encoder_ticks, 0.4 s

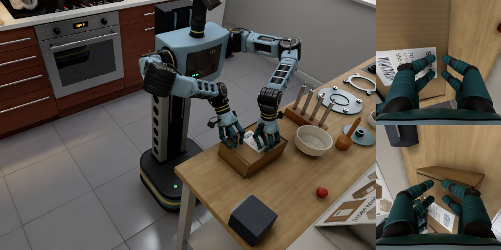R joints 118 30 -123 134 -129 72 113, 448 -81 104, 67 1 -74, -74 -3 -67, 13, tips 19 -16 131, 19 13 130, -19 16 131, -19 -16 131. L joints 104 16 -107 87 -89 73 71, 528 19 101, 24 0 -97, 97 0 24, 11, tips 18 14 131, 19 -13 131, -19 -14 131, -19 14 131. Torso joints 604. Base. Camera 922 -755 906, -56 48 -67, 60 80 8
3387,2388,646,3574,580,2863,3331,13,19,-16,131,19,13,130,-19,16,131,-19,-16,131,3234,2227,832,3036,1038,2882,2852,11,18,14,131,19,-13,131,-19,-14,131,-19,14,131,604,0,0,2048

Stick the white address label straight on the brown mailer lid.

3383,2388,642,3572,574,2861,3335,33,19,-16,131,19,33,134,-19,18,132,-19,-16,131,3244,2250,829,3115,1023,2879,2914,12,18,14,131,19,-15,132,-19,-15,131,-19,14,131,603,0,0,2048
